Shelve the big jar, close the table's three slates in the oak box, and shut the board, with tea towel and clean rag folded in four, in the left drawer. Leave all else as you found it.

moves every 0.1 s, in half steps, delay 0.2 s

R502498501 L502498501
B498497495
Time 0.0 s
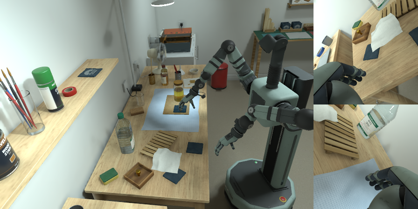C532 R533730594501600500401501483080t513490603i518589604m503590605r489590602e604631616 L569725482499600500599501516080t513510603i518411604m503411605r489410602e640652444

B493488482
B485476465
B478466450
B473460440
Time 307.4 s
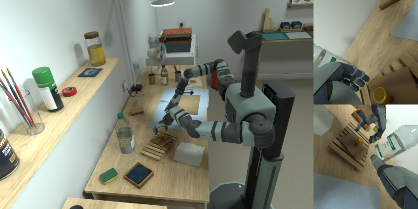C532 R513734601501600500423500436022t546587562i522618585m504627588r485622582e595667626 L484742549500600500593500462057t512496605i518426605m503425605r489425602e531684476

hold
L504498497
hold
hold
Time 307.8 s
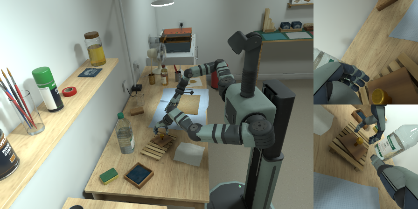C532 R513734602501600500423500436023t546587562i522618585m504627588r485622582e595667626 L484742550500600500592500462057t512496605i518426605m503425605r489425602e532685476

Ri500499500
Ri501502497
R504498497
hold
R504498497i500503496
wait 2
L503500499500504500500t500499500
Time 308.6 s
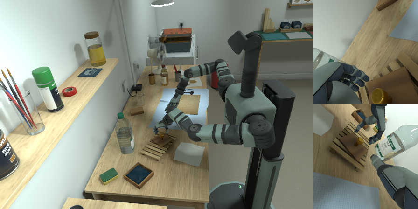C532 R513734601501600500423500436023t546587562i522618585m504627588r485622582e595667626 L484742549500600500592500462057t512496605i518426605m503425605r489425602e531685476

L503502499500506500500i500501500m500502500r500501500
Rm500502497 L501504498500510500500t500497500i500502500m500501500
L504506497500514500500t501492500i500505500m500503500r500502500
L504508497500514500500t501500500i499500500m500501500
L503508499500514500500t500494500i500503500m500503500r500503500
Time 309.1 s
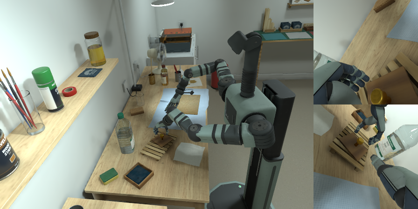C532 R513734601501600500423500436023t546587562i522618585m504627588r485622582e595667626 L484743550500600500590500456055t512494605i518427605m503426605r489426602e531686475

Rm500502497 L503508499500512500500t500501500i500501500r500502500
L503510499502510501500t500499500
L503514499502506501500t500499500r500502500
Ri500499500 L502516496t500494500i500503500m500502500r500502500
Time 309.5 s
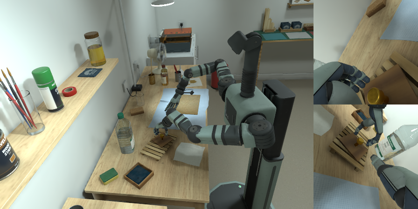C532 R513734601501600500423500436022t546587562i522618585m504627588r485622582e595667626 L484745550500600500585500448048t513490605i518430605m503429605r490429602e530686473

Ri500502497 L502512496t500500499i500501500m500501500r500502500
L504508497t500494500i500504500m500503500
Lt500503500i500501500m500501500
Lt500502500i500500499
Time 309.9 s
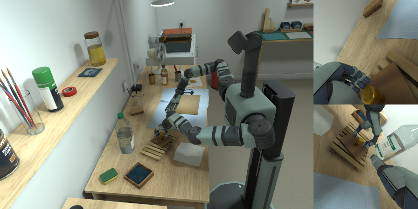C532 R513734601501600500423500436022t546587562i522617586m504627589r485622582e595667626 L484748550500600500584500446044t513488604i518431605m503430605r490430602e531688473

Lt500499500i500502500m500502500r500502500
Lt500495500i500505500m500505500r500505500
Lt500495500
Lt500496500i500505500m500505500r500505500
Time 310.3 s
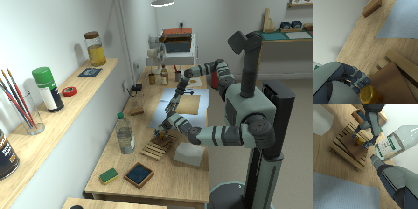C532 R513734601501600500423500436022t546587562i522618585m504627589r485622582e595667626 L484749550500600500584500446042t513488604i518433605m503432605r490431602e531688473

Lt500496500i500505500m500505500r500505500
Li500505500m500505500r500505500
Lt500496500i500505500m500505500r500505500
Lt500496500i500505500m500505500r500505500
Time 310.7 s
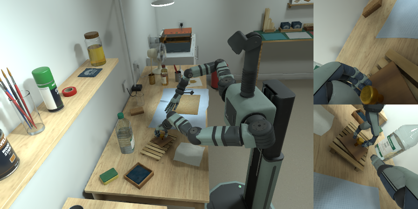C532 R513734601501600500423500436022t546587562i522618585m504627589r485622582e595667626 L484749550500600500584500446031t513483605i517440605m503439605r490438602e531688473

Lt500496500i500505500m500505500r500505500
Lt499495500i500505500m500505500r500505500
Lt500496499i500502499m500501499r500506500
Ri500499500 Lt501487496i500506498m500503498
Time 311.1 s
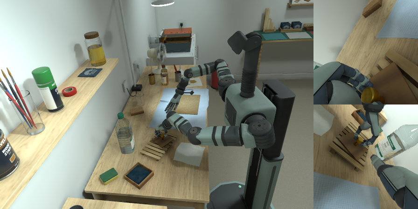C532 R513734601501600500423500436022t546587562i522618585m504627589r485622582e595667626 L484749550500600500584500446023t513480605i518444606m503443606r490444602e531688473

Ri501502497 Lt502480493i500509496m500505497
Lt502479493i499511497m500506498
Li499512497m500508498r500501500
Ri500503496
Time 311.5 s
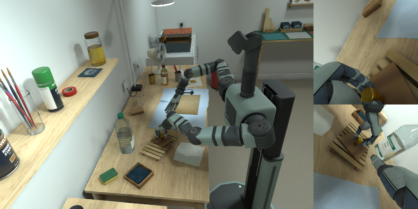C532 R513734601501600500423500436022t546587562i522617586m504627588r485622582e595667626 L484749550500600500584500446020t513477604i518445605m503443605r490449602e531688473

Lt501481494i500513496
hold
hold
hold
